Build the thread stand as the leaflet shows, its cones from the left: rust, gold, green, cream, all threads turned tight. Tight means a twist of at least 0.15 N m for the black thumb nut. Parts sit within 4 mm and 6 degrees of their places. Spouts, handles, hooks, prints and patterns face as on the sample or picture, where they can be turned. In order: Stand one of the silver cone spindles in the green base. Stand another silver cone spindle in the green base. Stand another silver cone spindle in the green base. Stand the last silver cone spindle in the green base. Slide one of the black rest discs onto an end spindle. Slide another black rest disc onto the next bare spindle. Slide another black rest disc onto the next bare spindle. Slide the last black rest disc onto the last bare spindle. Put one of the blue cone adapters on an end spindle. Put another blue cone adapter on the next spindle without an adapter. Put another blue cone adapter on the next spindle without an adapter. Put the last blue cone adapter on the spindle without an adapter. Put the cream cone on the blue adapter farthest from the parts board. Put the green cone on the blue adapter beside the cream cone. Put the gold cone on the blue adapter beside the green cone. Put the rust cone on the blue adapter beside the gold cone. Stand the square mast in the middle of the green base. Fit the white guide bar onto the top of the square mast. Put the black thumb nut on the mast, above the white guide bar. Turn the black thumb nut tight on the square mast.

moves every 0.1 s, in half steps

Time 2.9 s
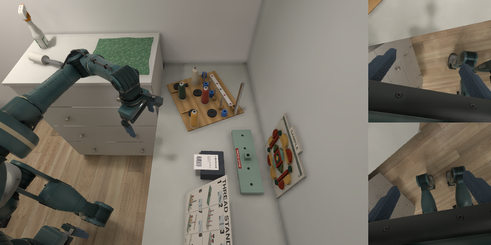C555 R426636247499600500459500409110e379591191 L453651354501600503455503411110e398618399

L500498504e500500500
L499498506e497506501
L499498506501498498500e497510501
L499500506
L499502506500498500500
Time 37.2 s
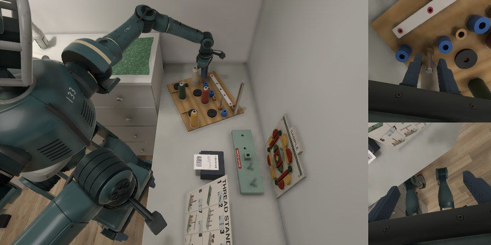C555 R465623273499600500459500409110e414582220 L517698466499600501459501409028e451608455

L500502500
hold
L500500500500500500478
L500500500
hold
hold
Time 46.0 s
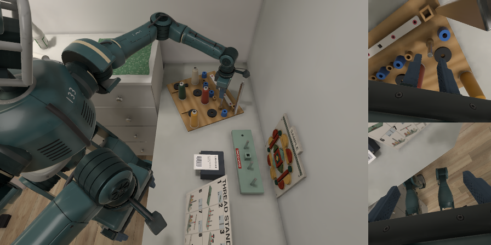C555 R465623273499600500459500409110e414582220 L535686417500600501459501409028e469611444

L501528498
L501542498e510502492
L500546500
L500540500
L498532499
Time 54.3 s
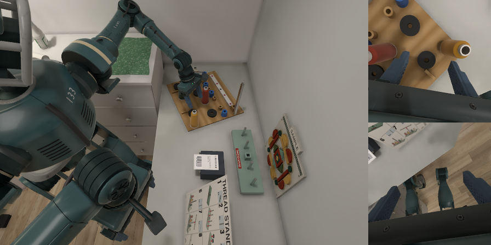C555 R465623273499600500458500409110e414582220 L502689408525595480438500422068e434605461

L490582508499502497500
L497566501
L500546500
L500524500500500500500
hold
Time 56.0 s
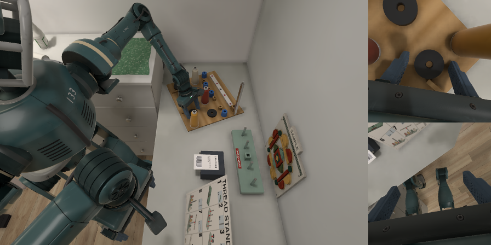C555 R465623273499600500459500409110e414582220 L500711409526594478437500422068e445608458

L500500500500500500476
hold
hold
hold
L500502500
hold
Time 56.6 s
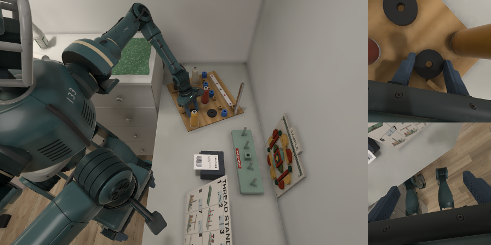C555 R465623273499600500459500409110e414582220 L500711409526594478437500422048e445608458

L500492500
L503474499
L516452496500502500500
L538436488
L558434477500504500500
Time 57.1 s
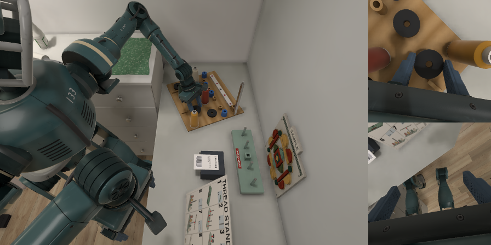C555 R465623273499600500458500409110e414582220 L506700407526594478436500423048e442606459

L575438466500506500500
L584446457500506500500
L585452449500506500500
L583458440500506500500
L582464435500506500500e581506455
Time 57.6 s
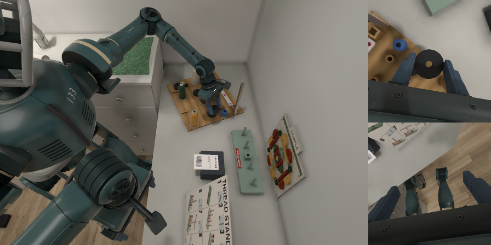C555 R465623273499600500459500409110e414582220 L527687394524594477432499427048e457609452

L580466427500506500500e583498448
L573470422501508498500
L569474418501508498500
L564478413500508500500
L559480407500508500500
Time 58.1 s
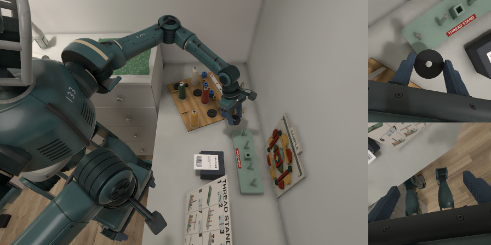C555 R465623273499600500459500409110e414582220 L546681373522594475427500432048e477610436

L552482403498508499500e562496421
L544486400499506497500
L539488397501506498500
L529494394500508500500
L521500391500508500500
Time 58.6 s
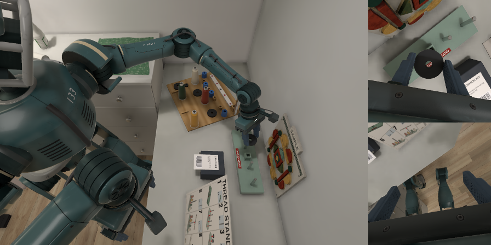C555 R465623273499600500459500409110e414582220 L556678346521594474422500437048e491610414

L514506392500506500500
L508510390498506499500e525508405
L502518396e514512411
L498524407499504497500e511514416
L495530427
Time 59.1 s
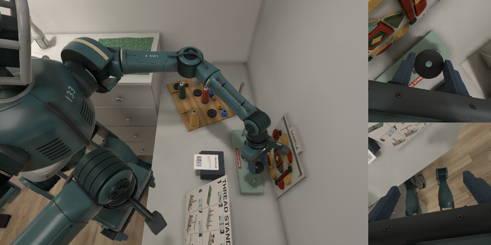C555 R465624273499600500459500409110e415581220 L557683319520594473419500441048e497613390

L501530449500502500500
L503520472
L502510489
hold
hold
hold
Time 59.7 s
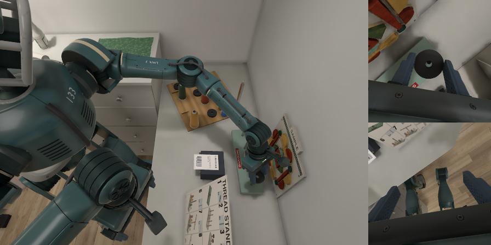C555 R465623273499600500459500409110e414582220 L558686314520594473419500441048e496616382

L497512501501500498500
L497524501
L497528501
L500522500
L501524498
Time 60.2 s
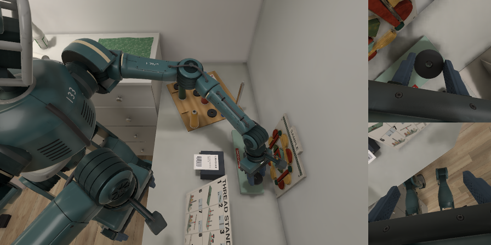C555 R465623273499600500459500409110e414582220 L557691314521594473419501441048e496618381

L498532499
L498546499
L502554501
L500554500
L500540500
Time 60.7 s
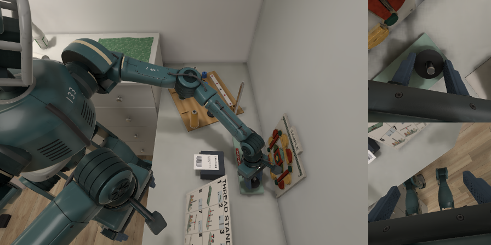C555 R465623273499600500459500409110e414582220 L557703314520594473419501441048e494625377

L500526500
L500518500
hold
hold
hold
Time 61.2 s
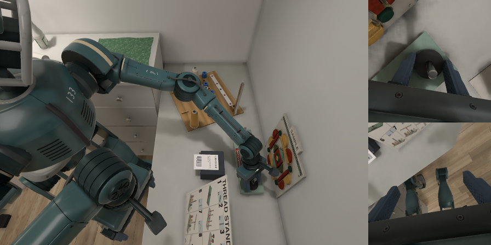C555 R465623273499600500459500409110e414582220 L557707314521594473419501441048e494628376

hold
hold
hold
hold
L500502500500500500514
L502502501
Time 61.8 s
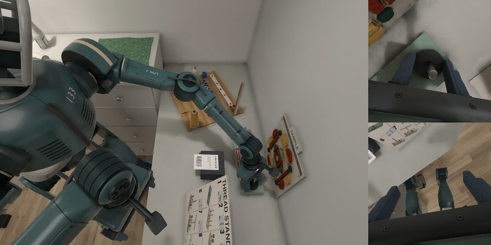C555 R465623273499600500459500409110e414582220 L557707314520594473419501441049e494628376

L502500501
hold
L500492500
L499478502
L500460504e509468520
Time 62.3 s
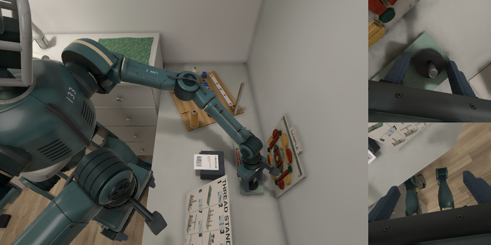C555 R465623273499600500459500409110e414582220 L557705314520594473419501441062e494627377

L495436516502500501500
L488420532
L479418555502500501500
L473424572503500502500
L469434586502500504500
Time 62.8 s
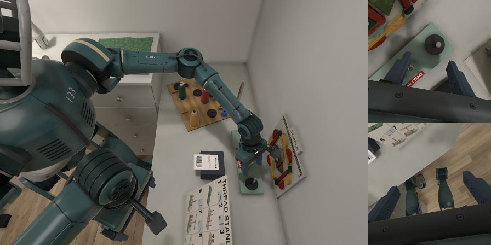C555 R465623273499600500459500409110e414582220 L553686324520595475419501441062e496614395

L465446593502500504500e481460601
L462458601502500504500
L461466603502502504500
L462472605502502504500
L459478606505500503500
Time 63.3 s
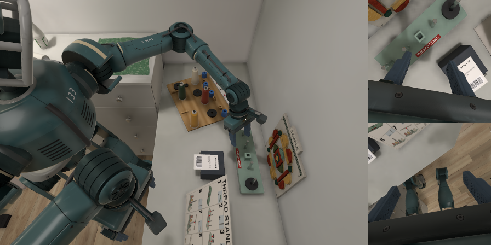C555 R465623273499600500459500409110e414582220 L543675350517596476419500441062e488607421

L461484607505500503500
L460488609504500505500
L460494609504500505500
L458496608
L459500606503500502500
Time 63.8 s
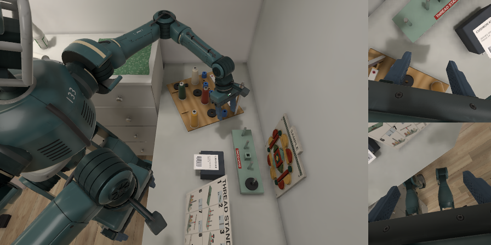C555 R465623273499600500459500409110e414582220 L533672379515597480419500441062e471607442

L460504609504500505500
L461508607504500505500
L461512607505500503500
L459516606
L459518606503500502500
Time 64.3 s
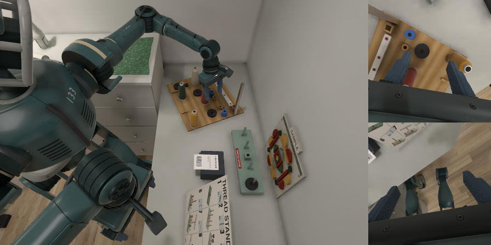C555 R465623273499600500459500409110e414582220 L522674407513598483419500441062e451608455

L459524606502500504500
Re500498500 L462528605504500505500e436508520
L464536602
L465544596503500502500
L465560589
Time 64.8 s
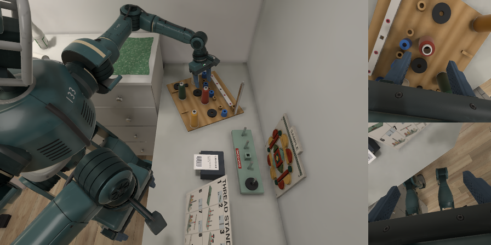C555 R465623273499600500459500409110e414582220 L512682434510598485419500441062e436609460

L472570574
L483578548502500501500
L492580521
L498568503
L500550500
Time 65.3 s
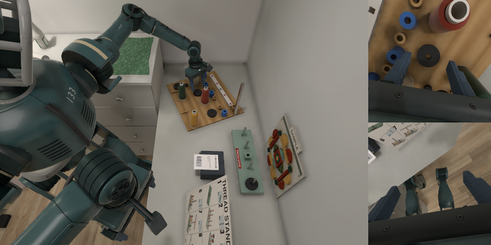C555 R465623273499600500458500409110e414582220 L507701445509599486419499441062e438609460

L500526500
hold
hold
hold
hold
L501512498
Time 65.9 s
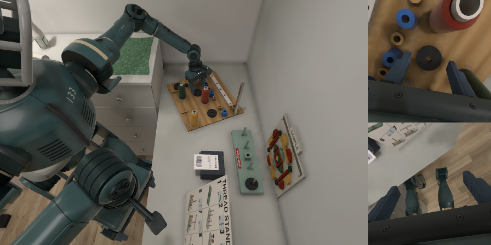C555 R465623273499600500459500409110e414582220 L507704445509599486419500441062e439609459

L501524498501500498500
L501528498
L500524500
L498520499
L500514500
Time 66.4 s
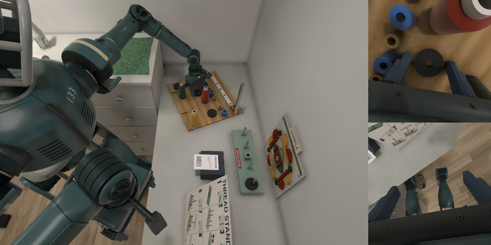C555 R465623273499600500459500409110e414582220 L507711445510599487419500441062e443609458

hold
L500502500
hold
L500500500502500501482
L500500500
L501500498500500500500
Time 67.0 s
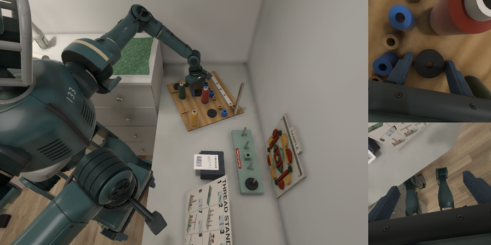C555 R465623273499600500459500409110e414582220 L507711445510599488419501441052e444609458

hold
hold
hold
L500490500
L499472502
L500450500
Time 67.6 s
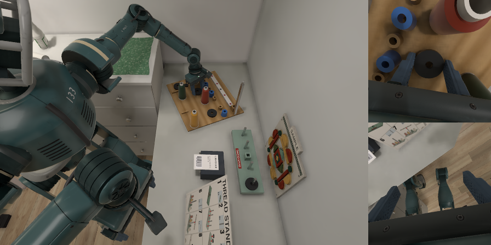C555 R465623273499600500459500409110e414582220 L507707445510599487419501441049e442609459

L500426500
L501412498
L500406500
L500414496
L502430492
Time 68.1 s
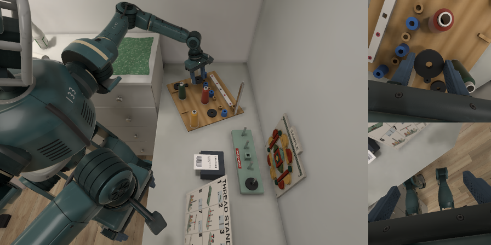C555 R465623273499600500458500409110e414582220 L508685444510599488419501441049e432607461

L512446472
L523458446499502502500
L533466422500504500500
L540474410500506500500
L542480404500506500500
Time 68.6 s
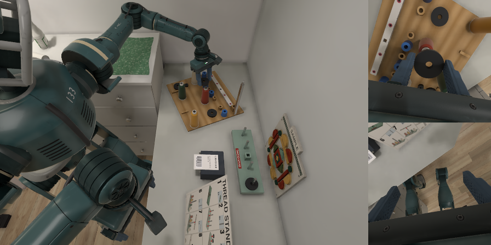C555 R465623273499600500459500409110e414582220 L515676427509599487418501443049e439607460

L544486400500506500500
L542490399498508499500
L542492399498508499500
L543494402500508500500
L544496400500508500500
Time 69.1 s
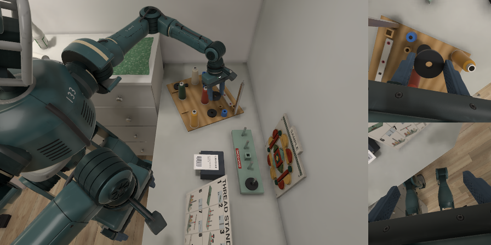C555 R465623273499600500459500409110e414582220 L527673401508599486414500449049e458608451

L544498400500506500500e579498447
Re500496500 L542500399498506499500e576494441
L542502399498508499500e573494437
L544504400500508500500
L544504400500508500500
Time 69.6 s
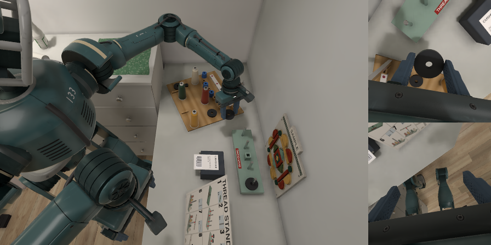C555 R465623273499600500458500409110e414581220 L538674374507599486411500455049e478607435

L542508399500508500500
L541512401499508497500
L543514402499506497500
L543518402500506500500
L543522402500506500500
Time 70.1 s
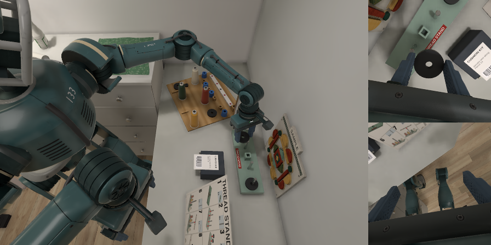C555 R465623273499600500459500409110e414581220 L549678348506599485408500461049e492610411

L540526407
L535532419499504497500e518518401
L528534438e512516414
L520532459
L512522477500502500500
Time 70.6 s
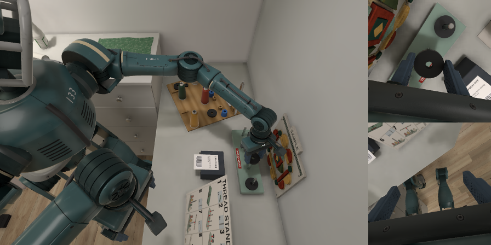C555 R465623273499600500458500409110e414582220 L557686331507599485407501463049e497615387

L506508490
hold
hold
hold
L499512502
L499524502
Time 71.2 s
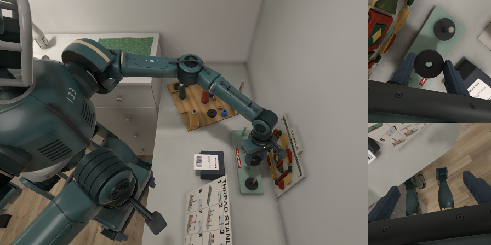C555 R465623273499600500459500409110e414581220 L557687330506599485407500464049e496616384

L497526501
L500520500
L500524500
L500534500
L501548498
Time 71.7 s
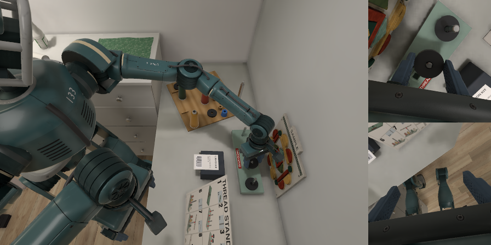C555 R465623273499600500459500409110e414582220 L557695331506599485407500464049e496621383

L500556500
L500552500
L500540500
L500526500
L500516500
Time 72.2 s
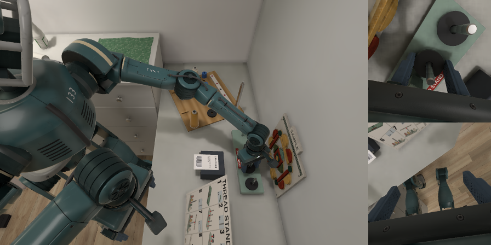C555 R465623273499600500459500409110e414582220 L557706331506599485407500464049e494627378

L500508500
hold
L500502500
hold
L500502500500500500513
hold
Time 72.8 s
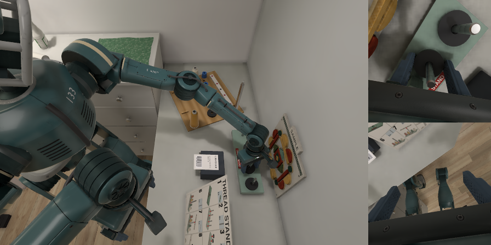C555 R465623273499600500459500409110e414582220 L557707331506599485407501464055e494628377

L502500501
hold
L500494500
L498478499500498500500
L495460504500496500500
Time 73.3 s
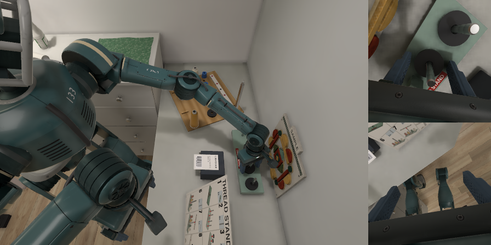C555 R465623273499600500459500409110e414582220 L557706331507599485407501464062e494627378

L482442517502492501500e510454560
L466432533503486502506
L448436555503480502500
L438450572505476503500
L436466587505474503500
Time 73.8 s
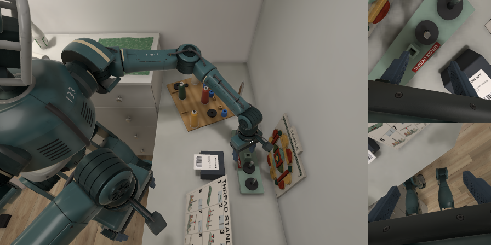C555 R465623273499600500459500409110e414581220 L547691341507599489413501451068e495615401

L438480595504472505500e470472603
L441492602506470506500
L445500602506468506500
L452510606506468506500
L458518608505468508500
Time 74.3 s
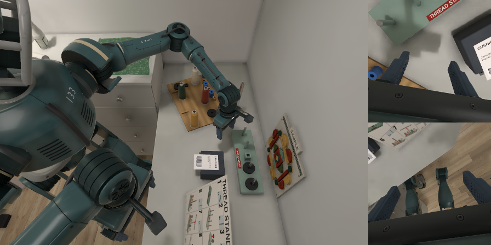C555 R465623273499600500459500409110e414581220 L532688367506600495429501429068e484611427

L464522609505468508500
L471526609505470508500
L479534609504472505500
L485538606502474504500
L491542595502480504500
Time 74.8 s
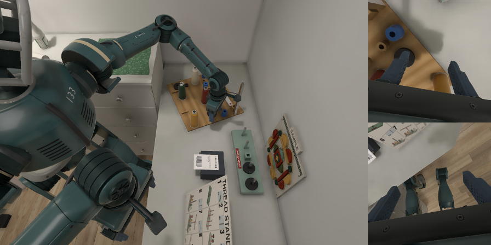C555 R465623273499600500459500409110e414581220 L525696396502600499451500413068e472612442

L497544582502484504500
L499542560502488504500
L498534538501492503500
L497520517
hold
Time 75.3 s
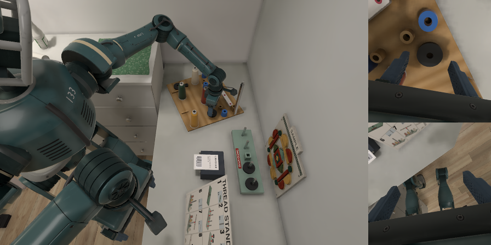C555 R465623273499600500458500409110e414581220 L524705410499600500459500409068e469613444

hold
hold
L501512498
L501524498
L498530499e510500492
